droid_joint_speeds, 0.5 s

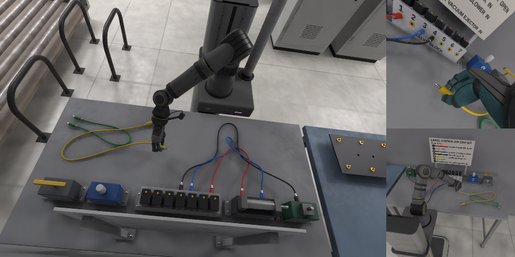R joints -2 33 -53 115 88 42 -88, 436 -248 50, 4 12 -99, 95 -31 0, 10, tips 12 29 104, 19 52 105, 4 52 105. Torso joints 538. Base. Camera 805 -171 825, -52 6 -85, -7 99 11

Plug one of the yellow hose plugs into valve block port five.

[-0.80, -0.07, -0.55, -0.02, -0.65, -0.38, 1.45, 1.00, 0.000, 0.000, 0.000, 0.000, 0.000, 0.000, 0.000, 0.000, 0.000, 0.000, 0.000, 0.000, 0.000]
